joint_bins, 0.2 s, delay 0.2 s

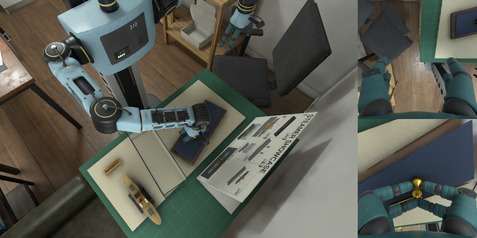R joints 86 8 -101 67 97 -80 161, 503 -5 859, -10 2 -99, -23 -97 0, 13, tips 18 -15 108, 19 14 108, -19 7 108, -19 -6 108. L joints 148 81 -126 115 107 -106 124, 378 366 1083, 0 0 -100, 0 -100 0, 112, tips 19 66 131, 19 -66 131, -19 -66 131, -19 66 131. Torso joints 679. Base. Camera 702 -278 1687, -32 30 -90, 69 72 0

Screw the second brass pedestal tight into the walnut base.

128 128 128 129 122 122 56 72 128 129 129 128 128 129 128 132 128 128 124 128 128 128 128 128 128 128 128 255 128 128 128 128 128 128 128 128 128 128 128 128 128 128 128 128
